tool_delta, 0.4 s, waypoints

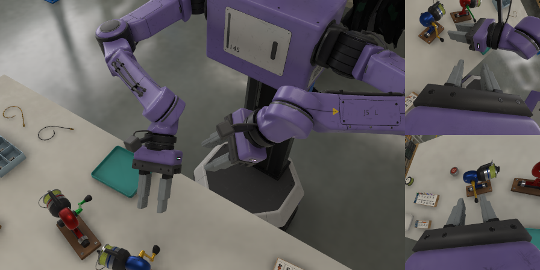R -107 706 385, -12 66 -75, -93 18 31, 36. L 20 603 442, -62 77 15, -11 -27 96, 40. Camera 863, 0 77 63, 100 0 0

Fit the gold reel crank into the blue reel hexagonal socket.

R503499489500499500500 L500500500
